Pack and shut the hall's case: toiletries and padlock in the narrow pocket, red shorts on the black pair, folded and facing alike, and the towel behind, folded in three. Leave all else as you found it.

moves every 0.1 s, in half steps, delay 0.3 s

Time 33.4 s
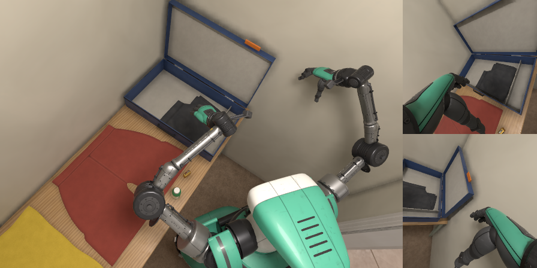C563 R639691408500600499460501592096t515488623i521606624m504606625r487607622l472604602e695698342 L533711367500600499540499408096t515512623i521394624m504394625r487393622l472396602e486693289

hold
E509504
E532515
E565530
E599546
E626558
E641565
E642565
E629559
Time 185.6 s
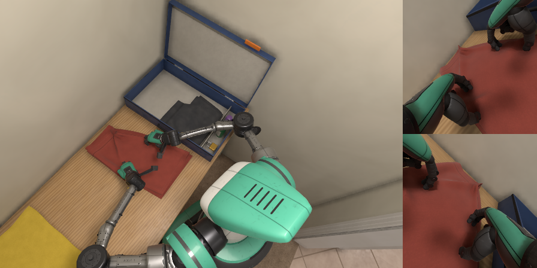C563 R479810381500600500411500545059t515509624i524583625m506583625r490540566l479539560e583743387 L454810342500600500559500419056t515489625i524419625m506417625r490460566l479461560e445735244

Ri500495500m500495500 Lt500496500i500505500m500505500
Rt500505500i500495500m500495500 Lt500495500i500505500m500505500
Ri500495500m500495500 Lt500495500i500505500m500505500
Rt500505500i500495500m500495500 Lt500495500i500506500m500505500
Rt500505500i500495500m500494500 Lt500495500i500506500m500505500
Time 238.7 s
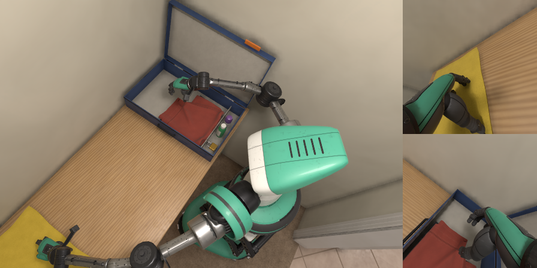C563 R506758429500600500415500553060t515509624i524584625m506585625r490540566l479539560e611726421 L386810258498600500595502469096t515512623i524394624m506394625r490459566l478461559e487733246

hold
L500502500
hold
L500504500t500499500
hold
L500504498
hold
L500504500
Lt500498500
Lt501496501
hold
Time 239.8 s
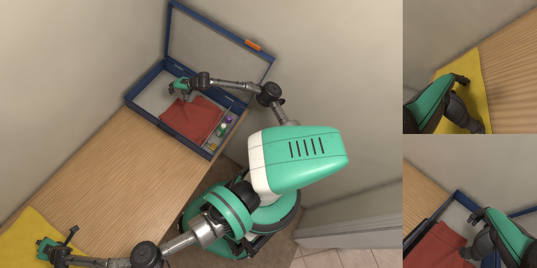C563 R506758429500600500415500553060t515509624i524584625m506585625r490540566l479539560e611726421 L386810258499600501595502470096t515512623i524394624m506394625r490459566l478461559e487733247

Lt501496501
hold
hold
hold
L500504500
hold
hold
Lm500501500
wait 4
L502504506
L506504512
L511504518m500501500
L515504524
L519504529m500501500
L521504531
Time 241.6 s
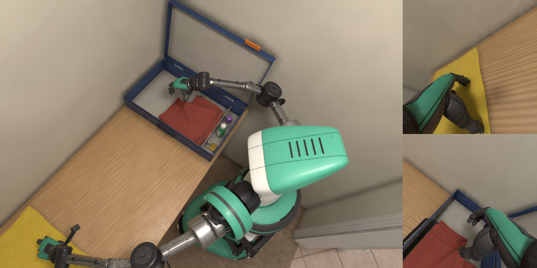C563 R506758429500600500415500553060t515509624i524584625m506585625r490540566l479539560e611726421 L386810259499600500595501470096t514510623i524394624m506393625r490459566l478461559e487732246

L521504533t503499500
L521502533
L521504535t504499500
L523504535
L523502533
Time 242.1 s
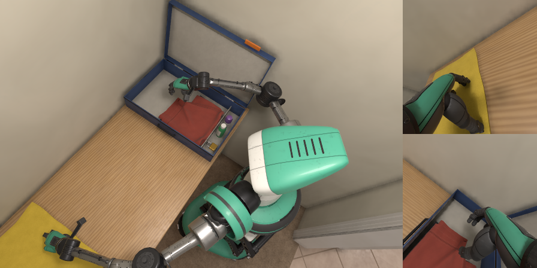C563 R506758429500600500415500553060t515509624i524584625m506585625r490540566l479539560e611726421 L391810266499600500595501470096t514509623i524394624m506394625r490459566l478461559e490730242

L523502533
L523504533m501500501
L523504533
L523502533
L521504533
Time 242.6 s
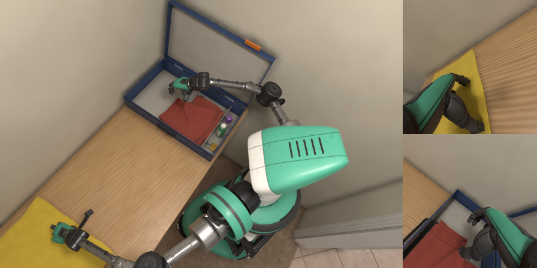C563 R506758429500600500415500553060t515509624i524584625m506585625r490540566l479539560e611726421 L396810274498600500595502470096t516508623i524394624m506394625r490459566l478461559e491728239

L521504533m500501500
L523504533
L523504531
L519502527
L517504523
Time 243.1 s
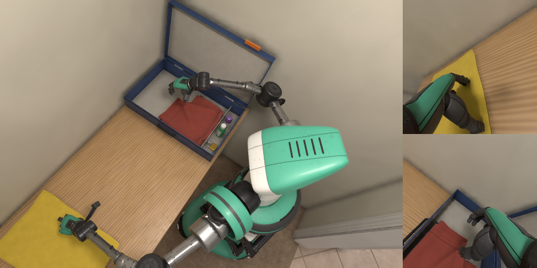C563 R506758429500600500415500553060t515509624i524584625m506585625r490540566l479539560e611726421 L402810282498600500595502470096t516509623i524394624m506394626r490459566l478461559e492727237

L515504520
L513504518
L508504514
hold
Lm500501499
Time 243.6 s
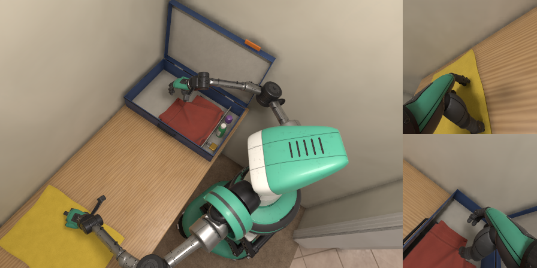C563 R506758429500600500415500553060t515509624i524584625m506585625r490540566l479539560e611726421 L406810288498600500595502470096t516509623i524394624m506394626r490459566l478461559e493726237

hold
hold
hold
hold
hold
Lm501500501
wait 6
Lt501499500m499500500
hold
hold
Lt501500501
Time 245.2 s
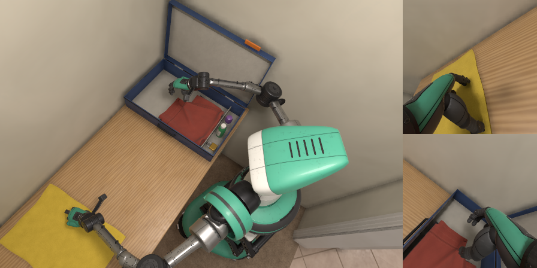C563 R506758429500600500415500553060t515509624i524584625m506585625r490540566l479539560e611726421 L406810289498600500595502470096t516508622i524394624m506394625r490459566l478461559e493727237

hold
hold
Lm501500500
L502504500t502499500
Lt502500500
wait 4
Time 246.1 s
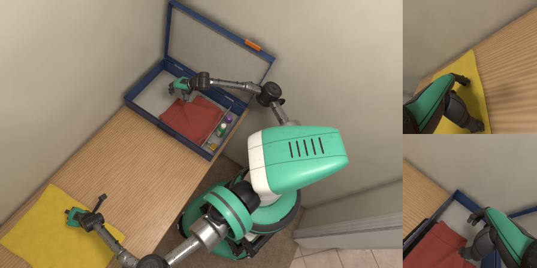C563 R506758429500600500415500553060t515509624i524584625m506585625r490540566l479539560e611726421 L406810289498600500595502470096t516508623i524394624m506394625r490459566l478461559e493726237

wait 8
Lm500501500
hold
L502504502
L504504508
L508504514
L513504520
L517504523t502500500
L519504527502502500500
L521504531
L523504537
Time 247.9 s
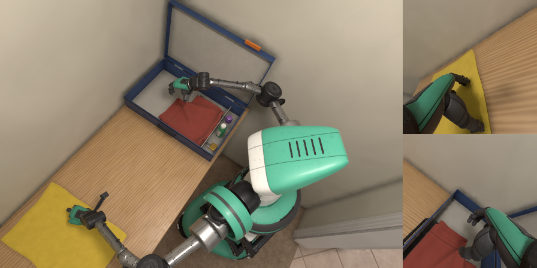C563 R506758429500600500415500553060t515509624i524584625m506585625r490540566l479539560e611726421 L408810291498600500595502470096t515508623i524394624m506394625r490459566l478461559e493726237

L527504539
L527504541
L527504541m500500501
L527504541
L527504539t503499500
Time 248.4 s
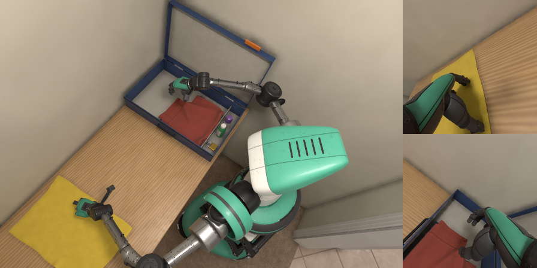C563 R506758429500600500415500553060t515509624i524584625m506585625r490540566l479539560e611726421 L414810300498600500595502469096t515509623i524394624m506394625r490459566l478461559e492727238

L527504541500502500500
L527504541m500500499
L527504541
L527504541t502499501m501501500
L527502541m501501500
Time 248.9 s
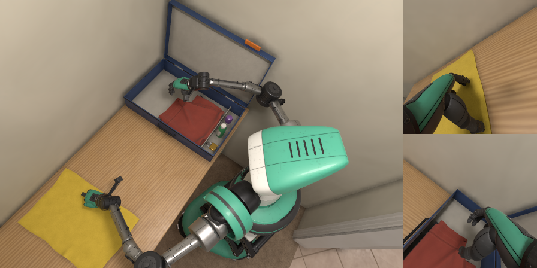C563 R506758429500600500415500553060t515509624i524584625m506585625r490540566l479539560e611726421 L420810310498600500595502469096t516508623i524394624m506393626r490459566l478461559e491728239

L527502541
L527504539t502499500
L527504541500502500500t502500500
L527504539
L527504541
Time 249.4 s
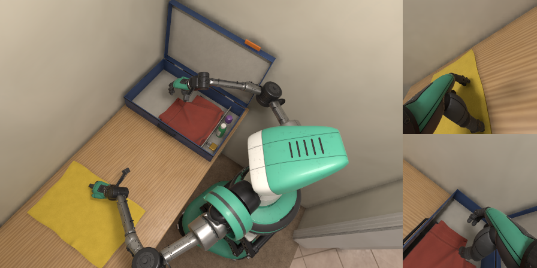C563 R506758429500600500415500553060t515509624i524584625m506585625r490540566l479539560e611726421 L426810320498600500595502469096t516508623i524394624m506394625r490459566l478461559e489729242

L525504539
L525504537t502499500
L523502533
L521502529
L517504525m500501501
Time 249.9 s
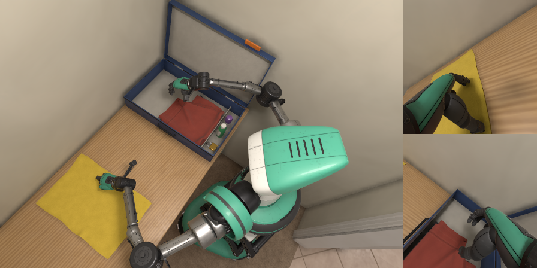C563 R506758429500600500415500553060t515509624i524584625m506585625r490540566l479539560e611726421 L433810329498600500595502468096t515509623i524394624m506394625r490459566l478461559e487732247

L515504522
L513502518500502500500
L510504514
L506504510m500501500
hold
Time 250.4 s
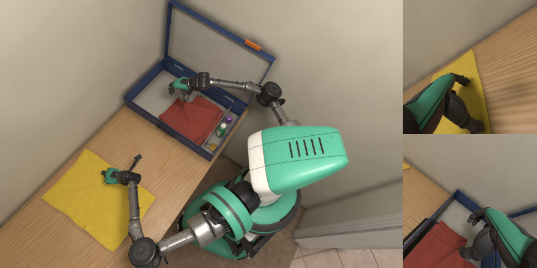C563 R506758429500600500415500553060t515509624i524584625m506585625r490540566l479539560e611726421 L437810336498600500595502468096t516508623i524394624m506393626r490459566l478461559e485734250

hold
hold
hold
hold
hold
Lm501501500
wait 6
Lt502499501
Lm501500500
Lt503499500
hold
hold
Lt502500500m499500500
hold
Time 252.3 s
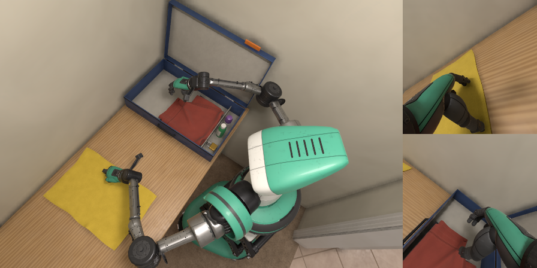C563 R506758429500600500415500553060t515509624i524584625m506585625r490540566l479539560e611726421 L438810337498600500594502467096t516508623i524394624m507394625r490459566l478461559e485734251

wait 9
Lt501500500
Lm501500500
hold
hold
hold
hold
hold
L506502508
L510502514
L515502522m499500500
L517502525e493502518
L521502531e491502522
L523502535
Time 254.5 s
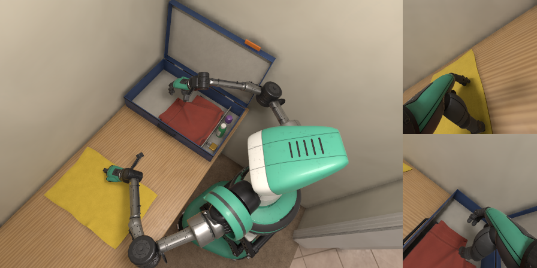C563 R506758429500600500415500553060t515509624i524584625m506585625r490540566l479539560e611726421 L438810338498600500594502467096t517509623i524394624m507393625r490459566l478461559e484735252

L525504537m501501500
L527502539t501499500
L527502541m501501501
L527502541
L527502541t501500500
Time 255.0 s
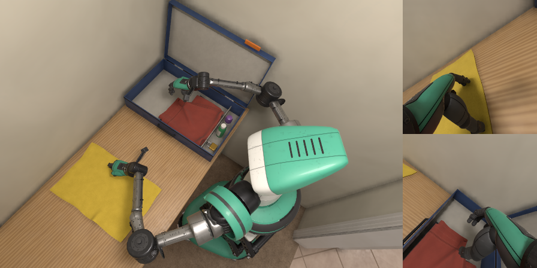C563 R506758429500600500415500553060t515509624i524584625m506585625r490540566l479539560e611726421 L443810346498600500594502467096t516509623i524394624m506393625r490459566l478461559e482736258

L527502541
L527502541
L527502541
L527502541m501502500
L527502541
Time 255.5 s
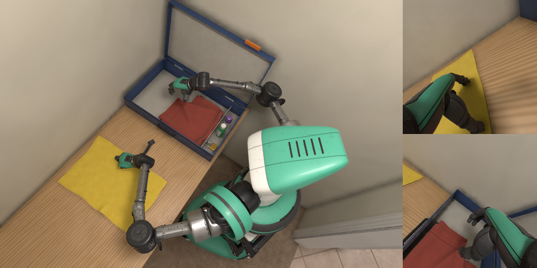C563 R506758429500600500415500553060t515509624i524584625m506585625r490540566l479539560e611726421 L450810356498600500594502467096t516508622i524394624m506393626r490459566l478461559e481739266

L527502541
L527502541e497506540
L527502541e499504540
L525502541e501506540
L525502539
